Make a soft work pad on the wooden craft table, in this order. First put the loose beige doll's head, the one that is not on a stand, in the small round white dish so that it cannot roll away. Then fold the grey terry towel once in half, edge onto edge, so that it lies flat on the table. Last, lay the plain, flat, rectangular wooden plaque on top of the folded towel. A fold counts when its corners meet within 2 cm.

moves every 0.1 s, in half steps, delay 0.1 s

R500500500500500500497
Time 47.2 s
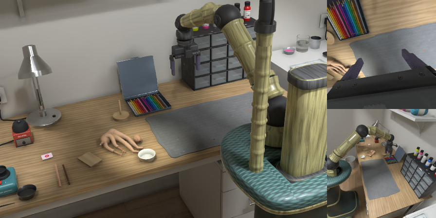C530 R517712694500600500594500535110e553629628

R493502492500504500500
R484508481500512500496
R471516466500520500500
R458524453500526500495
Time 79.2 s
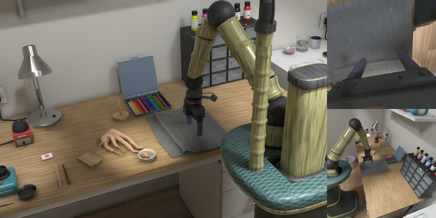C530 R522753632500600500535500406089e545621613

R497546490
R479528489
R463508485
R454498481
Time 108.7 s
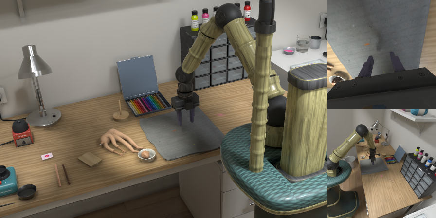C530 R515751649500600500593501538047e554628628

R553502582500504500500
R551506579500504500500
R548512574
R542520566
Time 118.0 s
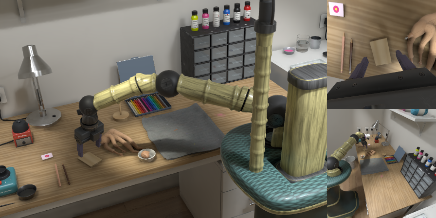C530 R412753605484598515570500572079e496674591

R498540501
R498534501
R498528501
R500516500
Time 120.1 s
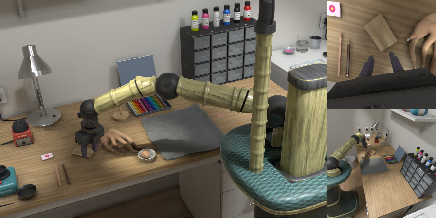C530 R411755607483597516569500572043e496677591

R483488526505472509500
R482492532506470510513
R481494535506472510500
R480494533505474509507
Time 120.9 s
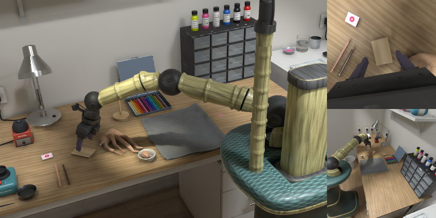C530 R405752618468594514540500592078e499677599

hold
hold
R501516502
R502530503
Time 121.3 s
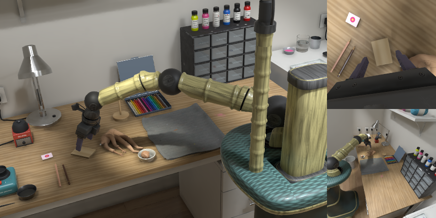C530 R405752618467593514540500592078e499677600

R499536503
R499534503
R500530500
R502526499
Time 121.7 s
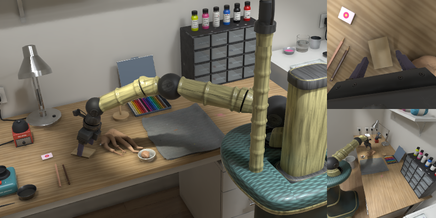C530 R405760619467593514540500592078e498682600

R502514499
R501504502
hold
R500500500500500500460
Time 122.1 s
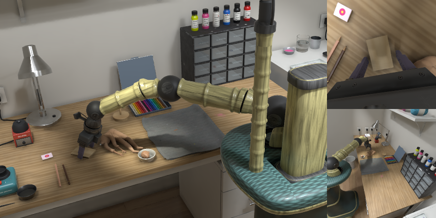C530 R405763619467593514540500592078e498684599

R500500500500500500460
R500498500500500500460
R500498500500500500460
R500498500500500500490
R502500499500500500490
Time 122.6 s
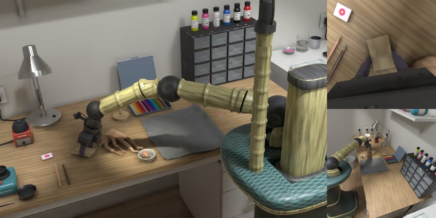C530 R405763619467593514540500592059e498684599

R502500499500500500490
hold
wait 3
R500478500
R500454500
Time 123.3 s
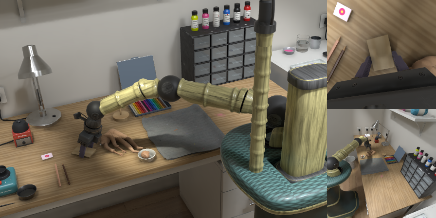C530 R405763619467593514540500592059e498684600

R505426501
R514412503
R538422510500508500500
R565446520500516500500e545400533
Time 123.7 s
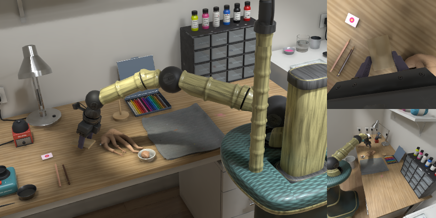C530 R406749619467593515540500592059e500673601

R588474527499520498500
R601494529499522498500
R605504528499522498500
R605504528499524498500
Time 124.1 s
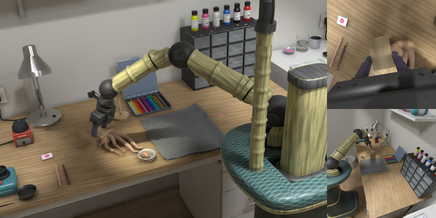C530 R424742624469593519553500585059e511651606

R608504529499524498500
R608504529500522500500
R606504530500522500500
R606504530499524498500
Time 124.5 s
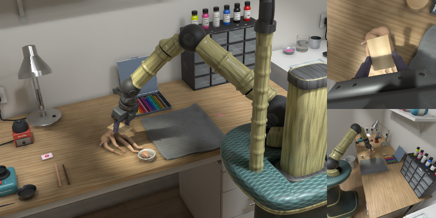C530 R447743631473593524567501575059e521636605

R606504530499524498500
R605504528501522497500e529464485
R605504528501522497500e526468485
R606504530500524500500e522472482
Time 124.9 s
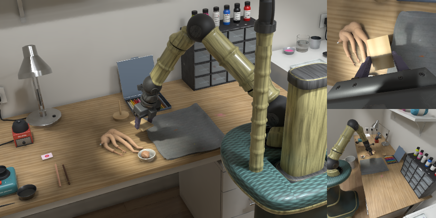C530 R470744637478593528579500562059e527627602

R606502530500524500500e517476481
R605502528500524500500
R603504529499524498500
R595510527499524498500
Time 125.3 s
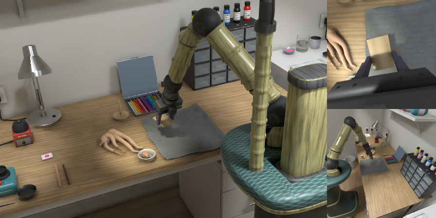C530 R493745643483593531588501547059e531622598

R575534521501518497500
R547556512502508499500
R520560507
R508554505
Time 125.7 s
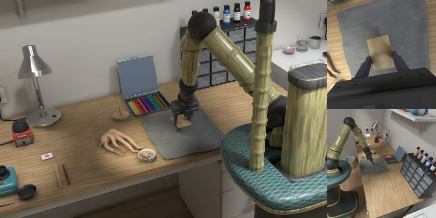C530 R509751648487593533594500535059e525626595

R503542501
R499530498
R499514498500500500500
hold
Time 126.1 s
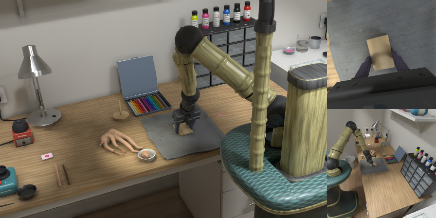C530 R510761648487593533594500535059e515636594

hold
hold
R500500500500500500500
hold
hold
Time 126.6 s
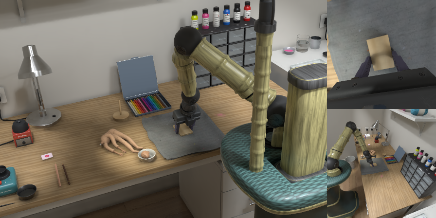C530 R510761648487593534594500535059e515636593

hold
R500500500
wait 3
R500500500500500500520
hold
hold
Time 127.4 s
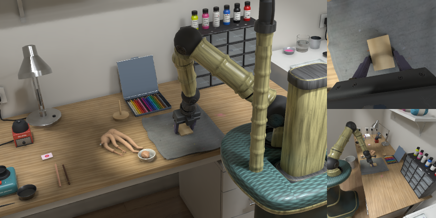C530 R510761648487593534594500535077e515636593

hold
hold
R500486500
R497468499
R499440498
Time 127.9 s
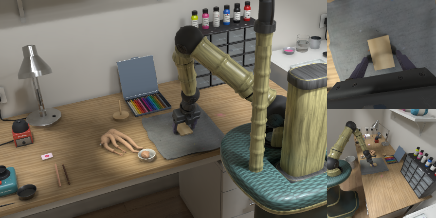C530 R510759648487593534594500535079e516635593

R499414498
R500400500498500501500
R501396502
R501412502
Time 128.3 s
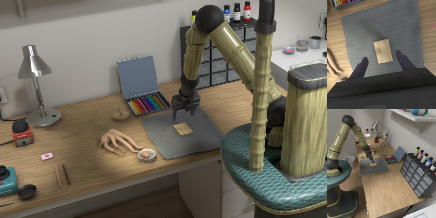C530 R510741648487593533594501535079e534619596

R500436500
R499464498
hold
R500500500
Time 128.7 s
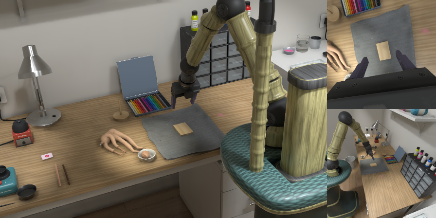C530 R510729648487593533594501535079e551610598

hold
hold
R500500500502500499500
hold
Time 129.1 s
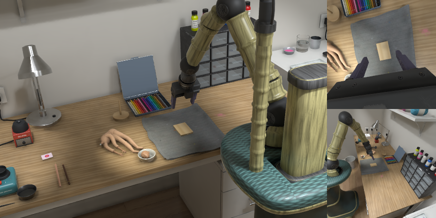C530 R510729648487593533594501535079e551610599

hold
hold
hold
hold
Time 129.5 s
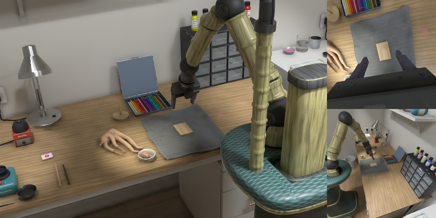C530 R510729648488593534594500535079e551610598

hold
hold
hold
hold
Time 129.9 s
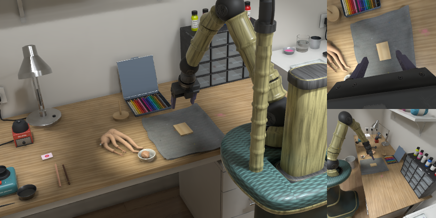C530 R510729648488593534594500535079e551610598

hold
hold
hold
hold
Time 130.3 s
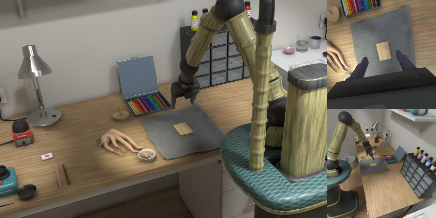C530 R510729648488593534594500535079e551610598

done
